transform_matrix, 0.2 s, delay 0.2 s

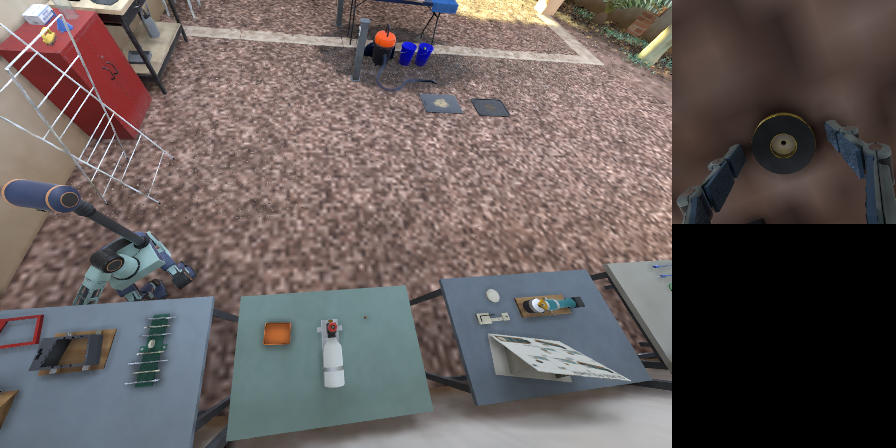R 193 -448 23, 0 1 -100, 71 -71 -1, 105. Base. Camera 1096 586 2117, -28 38 -88, 67 74 10
matrix: 0.707 0.707 -0.001 0.193 0.707 -0.707 0.007 -0.448 0.004 -0.006 -1.000 0.023; gripper: 0.105
base: 0.000 0.000 0.000

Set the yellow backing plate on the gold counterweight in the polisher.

matrix: 0.707 0.707 -0.002 0.193 0.707 -0.707 0.006 -0.447 0.003 -0.005 -1.000 0.024; gripper: 0.066
